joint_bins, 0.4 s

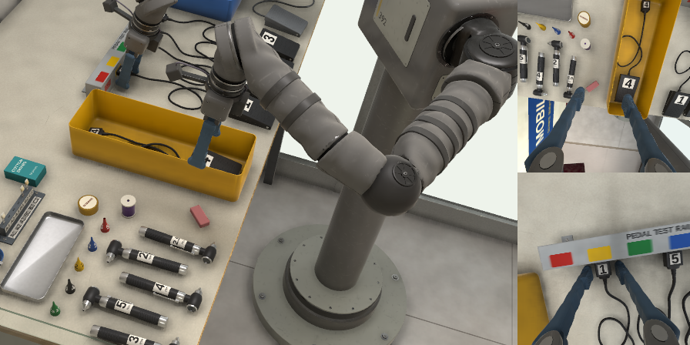R joints 93 33 -110 84 -126 84 -117, 645 -225 24, 22 -14 -97, -53 -84 0, 46. L joints 81 39 -66 99 126 -126 69, 567 180 181, 13 -8 -99, -54 -84 0, 77. Camera 851 1016 1087, -30 -61 -74, -95 30 13

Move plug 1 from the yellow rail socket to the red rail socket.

128 128 128 128 128 128 128 8 128 128 128 128 128 128 128 158
